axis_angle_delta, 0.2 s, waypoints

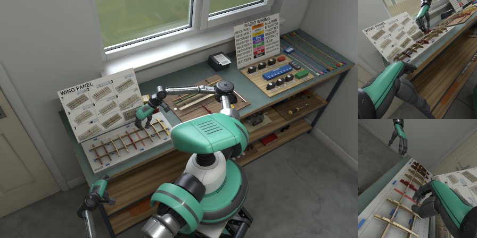R 499 -160 942, 1 8 -100, 44 89 8, 12, tips 15 33 125, 24 60 126, 7 60 126, -10 40 66, -21 39 59. L 423 205 873, -4 -36 -93, -62 74 -26, 96, tips 15 12 123, 21 -106 124, 4 -106 125, -13 -107 122, -28 -104 102. Base. Camera -156 567 2106, 34 -57 -75, -84 -55 4

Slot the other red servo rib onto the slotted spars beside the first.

right position: -2.7 -5.0 0.0; rotation: -0.13 0.47 0.87 0.5; gripper: 1.2; thumb: 0.0 0.0 0.0; middle: 0.0 0.0 0.0; ring: 0.0 0.0 0.0; little: 0.0 0.0 0.0
left position: 0.0 0.0 0.0
base: 0.0 0.0 0.0
